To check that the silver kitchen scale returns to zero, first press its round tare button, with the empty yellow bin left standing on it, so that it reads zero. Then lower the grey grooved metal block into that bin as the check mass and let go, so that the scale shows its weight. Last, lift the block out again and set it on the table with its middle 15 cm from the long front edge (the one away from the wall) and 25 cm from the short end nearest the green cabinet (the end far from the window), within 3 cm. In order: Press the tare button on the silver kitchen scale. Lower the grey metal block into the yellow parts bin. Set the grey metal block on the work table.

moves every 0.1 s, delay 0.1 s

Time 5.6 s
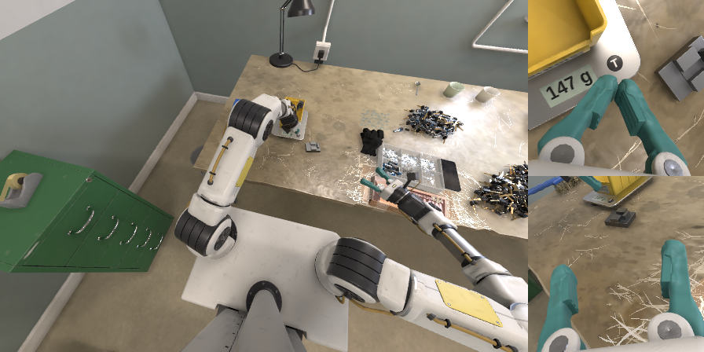C561 R598647332446519582583501555072e610596224 L539665402537589527561498421000e494579325

L505507504499496505500e517516497
L502503502e509509499
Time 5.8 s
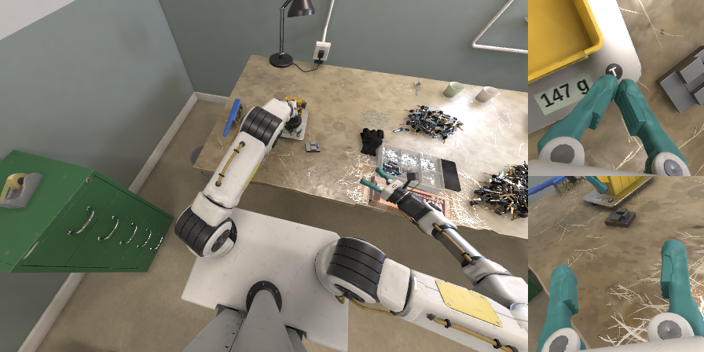C561 R598647332446519582583501555072e610596224 L541667403533591527563500423000e498582325

hold
hold
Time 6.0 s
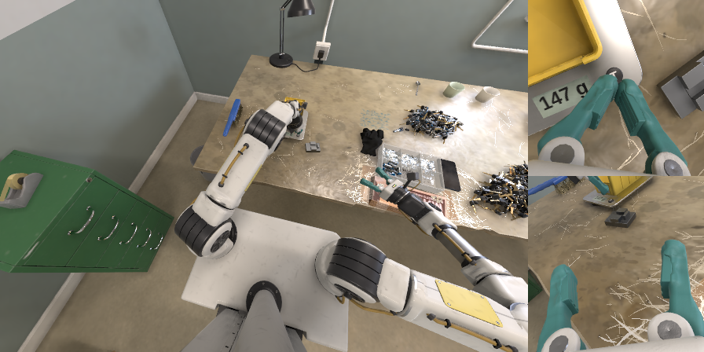C561 R598647332445519582583501555072e610596224 L541667403532591527564500423000e499583325

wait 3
L497498499
hold
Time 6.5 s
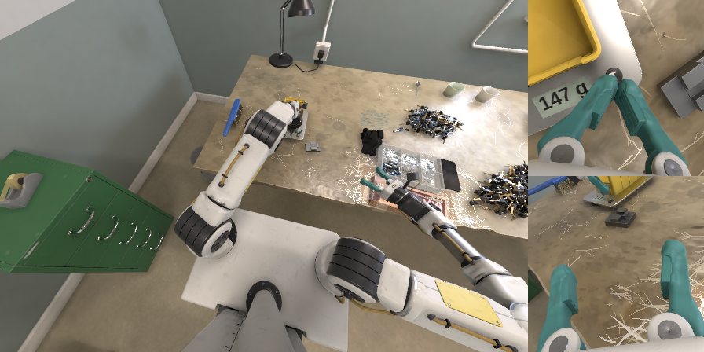C561 R598647332445519582583501555072e610596224 L541667403532591527564500423000e499582325

hold
hold
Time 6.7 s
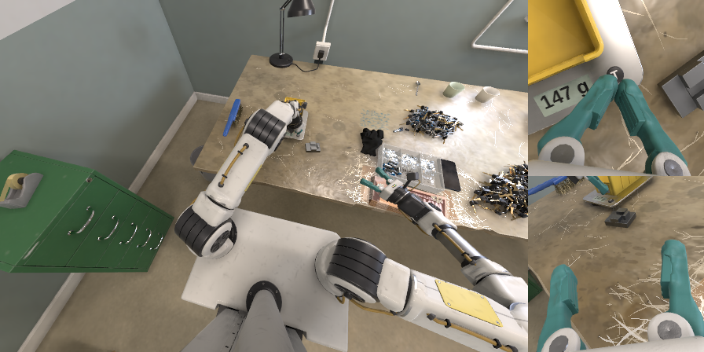C561 R598647332445519582583501555072e610596224 L541667403532591527564500423000e498582325

L500500500
L501502500
